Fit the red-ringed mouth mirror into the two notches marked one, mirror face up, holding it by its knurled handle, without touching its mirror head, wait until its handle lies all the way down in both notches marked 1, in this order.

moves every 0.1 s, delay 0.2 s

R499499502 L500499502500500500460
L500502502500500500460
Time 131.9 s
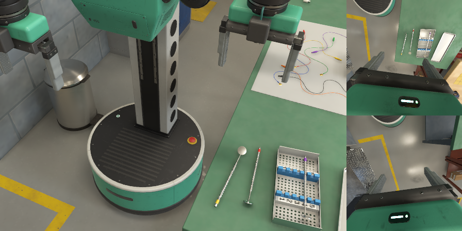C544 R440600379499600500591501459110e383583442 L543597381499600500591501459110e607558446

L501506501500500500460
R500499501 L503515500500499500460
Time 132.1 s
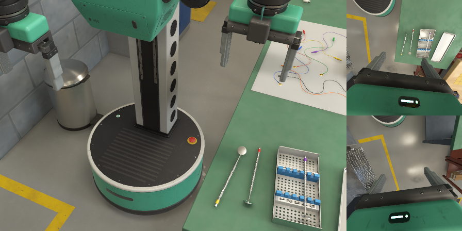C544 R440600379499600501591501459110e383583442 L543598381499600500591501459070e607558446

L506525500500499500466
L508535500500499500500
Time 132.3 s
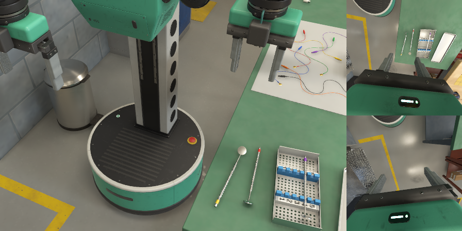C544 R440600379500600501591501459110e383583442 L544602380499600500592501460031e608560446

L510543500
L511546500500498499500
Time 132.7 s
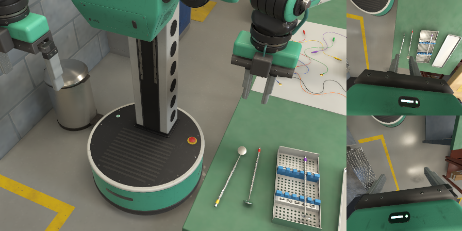C544 R440600379499600501591501459110e383583442 L547618379499600500592501462028e613576445

L512547501499498500500e504501509
L512547500499498500500e502498506
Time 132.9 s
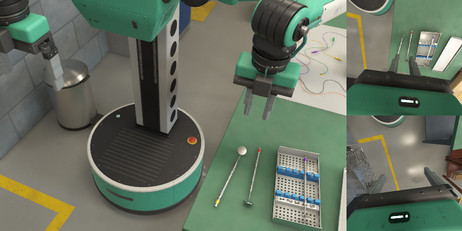C544 R440600379499600501591501459110e383583442 L549629379500600500593500463028e614578447

L511547500500498499500e500500500
L510543500500498499500e500504497
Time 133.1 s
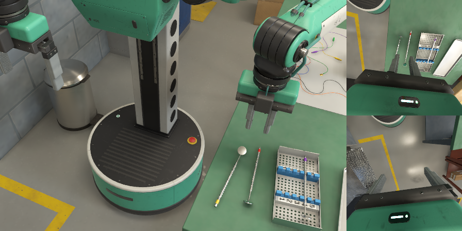C544 R440600379500600500591501459110e383583442 L552640379499600500593500464028e615577448

L509536500
L506526500499499500500
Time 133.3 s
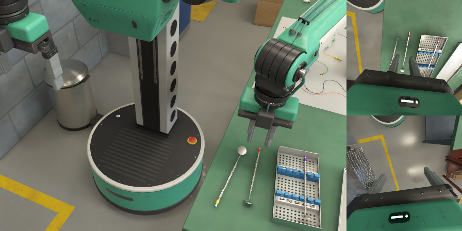C544 R440600379500600501591501459110e383583442 L554650378500600500594500466028e615577448

L503515501
L501507501
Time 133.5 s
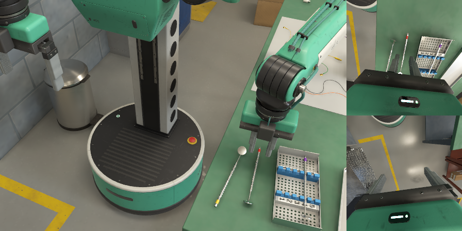C544 R440600379499600501591501459110e383583442 L556657378500600500594500467028e615578448

L500502501
L500500501
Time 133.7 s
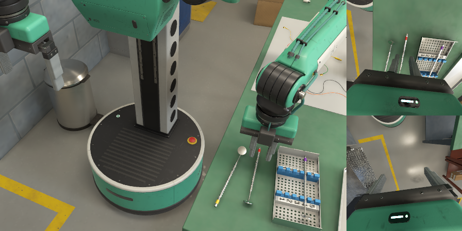C544 R440600379499600501591501459110e383583442 L556658378500600500594500467028e615578447

hold
hold
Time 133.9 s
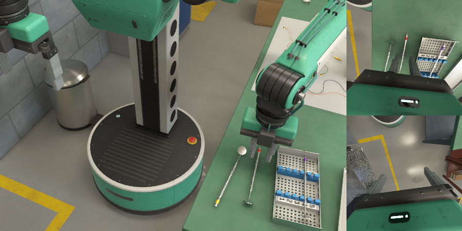C544 R440600379499600501591501459110e383583442 L556659378500600500594500466028e615578447

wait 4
L499498503
hold
hold
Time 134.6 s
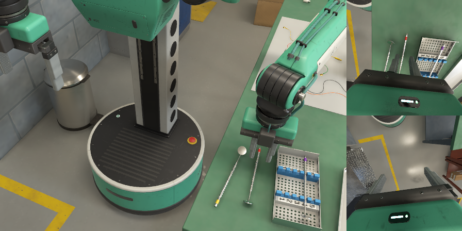C544 R440600379499600501591501459110e383583442 L556659378500600500594500466028e615578448

hold
L498501498
L496503494
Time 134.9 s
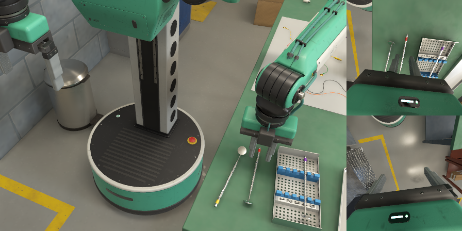C544 R440600379499600501591501459110e383583442 L556658378500600500594500466028e615578448

L494508489501500500500
L493512485
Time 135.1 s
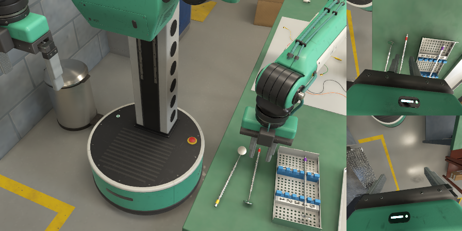C544 R440600379499600500591501459110e383583442 L555659378500600500594500466028e615581446

L494514488500501500500
L496513494
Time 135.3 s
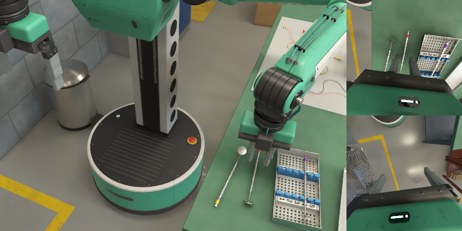C544 R440600379499600501591501459110e383583442 L553662374500600501594500467028e615590443

L498510499
L499507501
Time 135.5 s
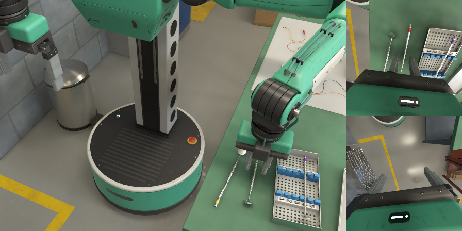C544 R440600379499600501591501459110e383583442 L553665372500600501594500466028e614595441

hold
hold
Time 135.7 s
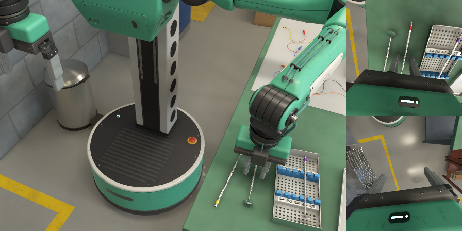C544 R440600379499600500591501459110e383583442 L552667372500600500594500466028e614596441

L500499501500500500472
hold
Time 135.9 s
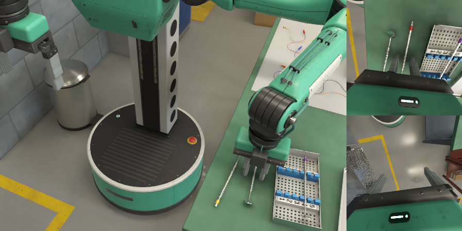C544 R440600379499600501591501459110e383583442 L552667372500600500594500466028e614596441

hold
hold
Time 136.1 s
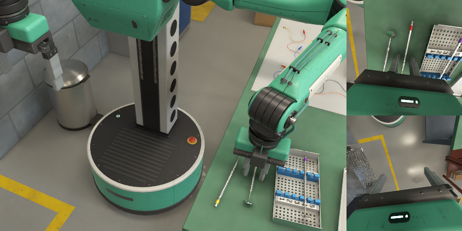C544 R440600379499600501591501459110e383583442 L552668372500600501594500466005e614596441

hold
hold
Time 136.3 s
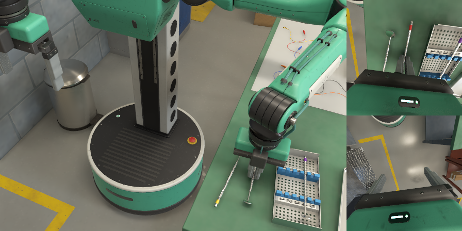C544 R440600379499600501591501459110e383583442 L552668372500600501594500466005e614596441

L500493502
L501486502
L503476500
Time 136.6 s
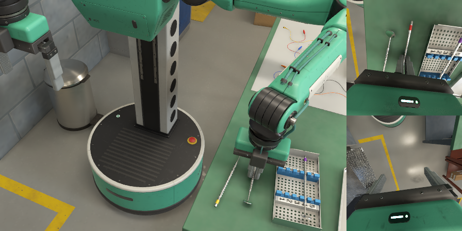C544 R440600379499600501591501459110e383583442 L553666372500600500594500466005e614596441

L508470497500499500500
L521476491499497500500
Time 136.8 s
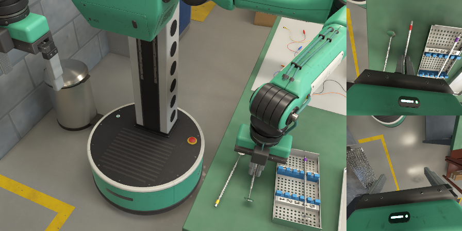C544 R440600379499600501591501459110e383583442 L553662371500600501594500466005e614594441

L531488486499496500500
L530498487499496500500
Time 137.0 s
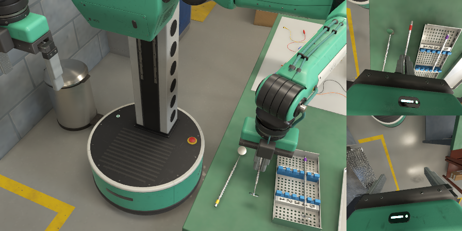C544 R440600379500600501591501459110e383583442 L557657369500600500595500468005e615590443

L524503490499497499500
L514506495500498499500
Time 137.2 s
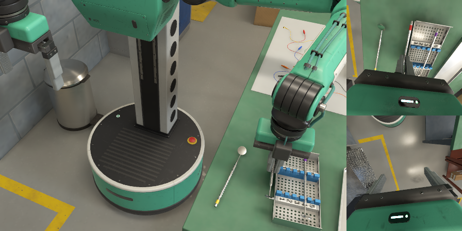C544 R440600379499600501591501459110e383583442 L565657365500600500596500471005e615586444

L506507498
L501505500
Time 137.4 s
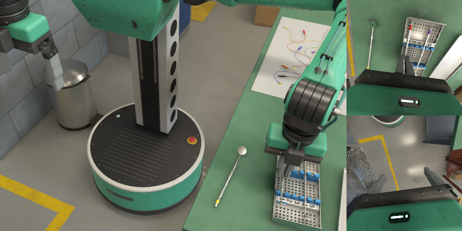C544 R440600379499600501591501459110e383583442 L568659364500600500596500472005e615586444

L500502501
hold
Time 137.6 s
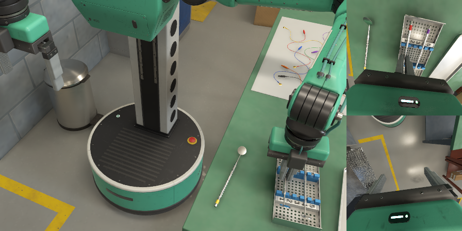C544 R440600379499600501591501459110e383583442 L568660364500600500596500472005e615587444

hold
hold
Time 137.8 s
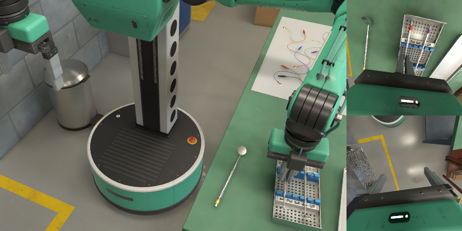C544 R440600379499600501591501459110e383583442 L568660364500600500596500472005e615587444

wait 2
L500499501
L500501501
L499503501
L499504501
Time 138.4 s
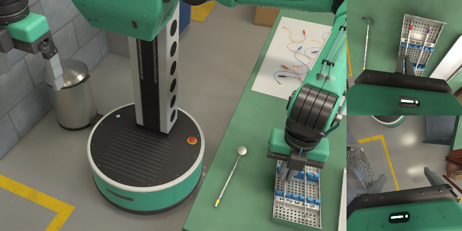C544 R440600379499600501591501459110e383583442 L568660364500600500596500472005e615588444

L500504502
L500503502
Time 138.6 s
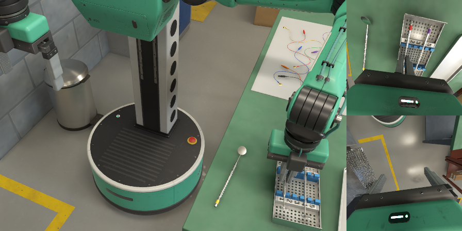C544 R440600379499600501591501459110e383583442 L568661364500600500596500472005e615588443

L499503501
L499503501
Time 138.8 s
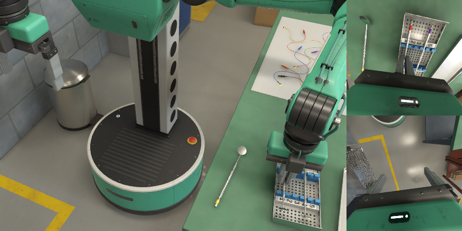C544 R440600379499600501591501459110e383583442 L568663364500600500596500472005e615588443

L500502501
hold
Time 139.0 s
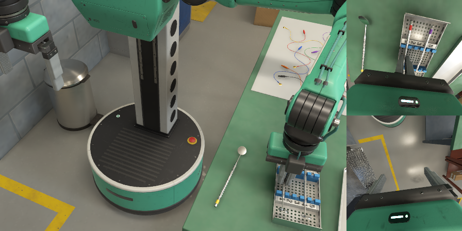C544 R440600379499600501591501459110e383583442 L568664364500600500596500472005e615589443

hold
hold
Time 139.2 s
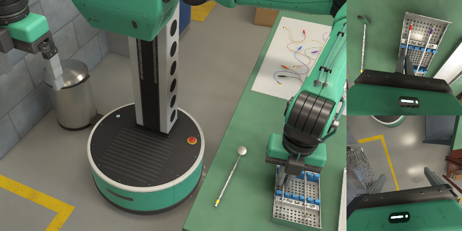C544 R440600379500600501591501459110e383583442 L568664364500600500596500472005e615589443

L500500502499500501510
L500500502499500501508
hold
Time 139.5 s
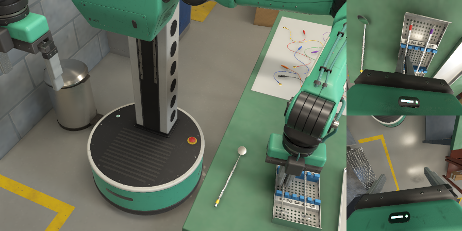C544 R440600379499600501591501459110e383583442 L568664364500600500596500473014e615589443

hold
R499499502 L499496501
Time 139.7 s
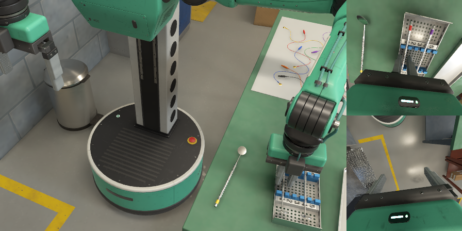C544 R440600379499600501591501459110e383583442 L568664364499600500596500472013e615588443

L499492501
L499484501
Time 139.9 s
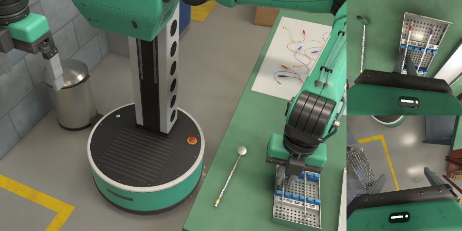C544 R440600379499600501591501459110e383583442 L568664364499600500596500472013e615588443

L500475502
L500467502500500500537
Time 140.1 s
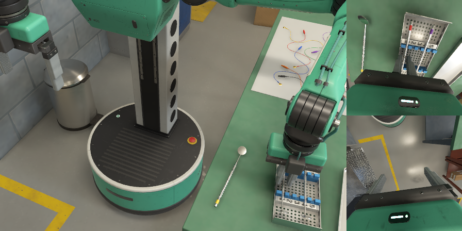C544 R440600379499600501591501459110e382583442 L568662364499600500596500472013e615587444

L499459502
L499458502
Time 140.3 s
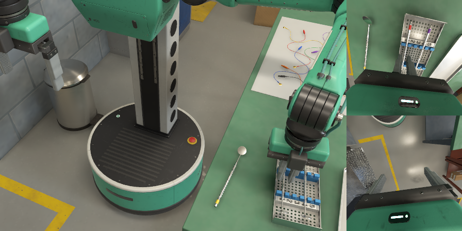C544 R440600379499600501591501459110e382583442 L568654364499600500596500472021e615585445

L500463502
L499473502
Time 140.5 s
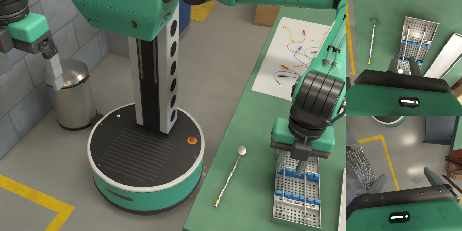C544 R440600379499600501591501459110e382583442 L568647364499600499596500472050e615584445

L499482501
L500490501
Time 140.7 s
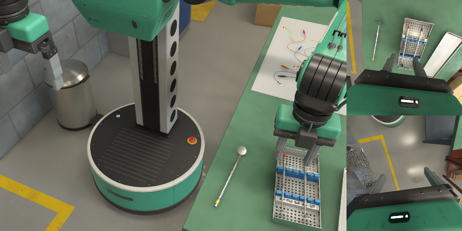C544 R440600379499600501591501459110e382583442 L568639364499600499596500473050e615584445

hold
hold
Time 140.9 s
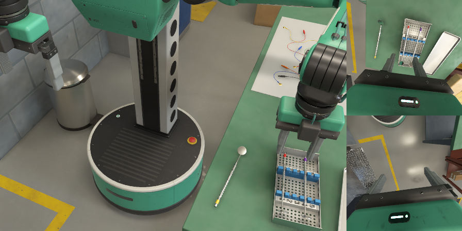C544 R440600379499600501591501459110e383583442 L568637363499600500596500473050e615584445

hold
hold
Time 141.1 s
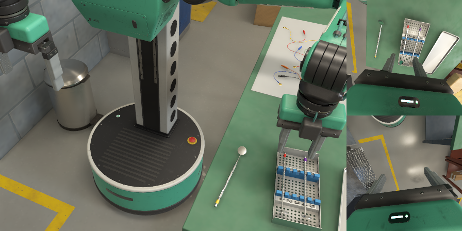C544 R440600379499600501591501459110e383583442 L568637363499600500596500473050e615584445

hold
hold
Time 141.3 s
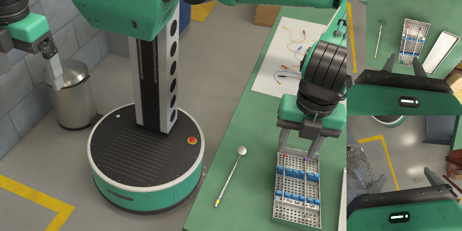C544 R440600379499600501591501459110e383583442 L568637364499600500596500473050e615584445

hold
hold
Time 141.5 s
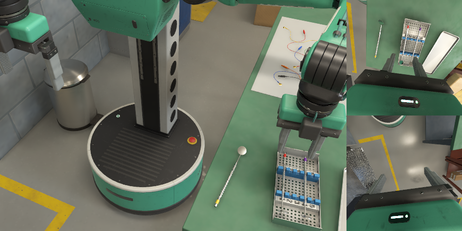C544 R440600379499600501591501459110e383583442 L568637363500600500596500473050e615584445

hold
hold
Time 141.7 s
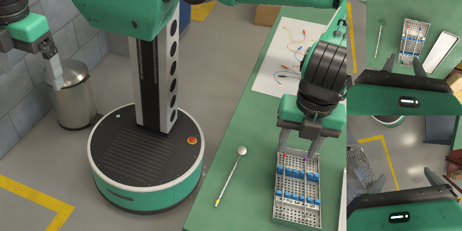C544 R440600379499600501591501459110e382583442 L568637363500600500596500473050e615584445

hold
hold
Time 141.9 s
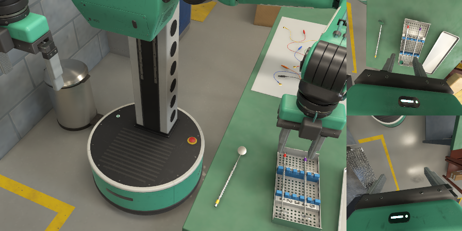C544 R440600379499600501591501459110e382583442 L568637363500600500596500473050e615584445

hold
hold
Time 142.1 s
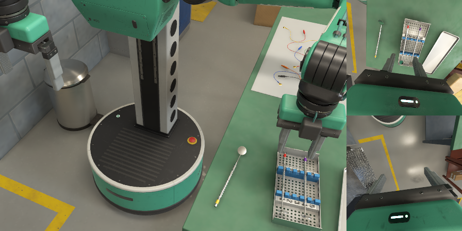C544 R440600379499600501591501459110e382583442 L568637363500600500596500473050e615584445

hold
hold
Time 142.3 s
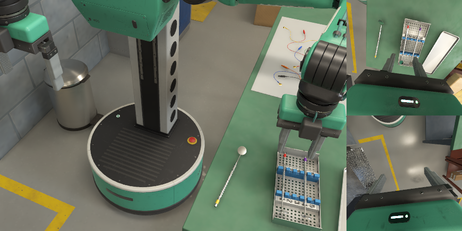C544 R440600379499600501591501459110e382583442 L568637363500600500596500473050e615584445

done
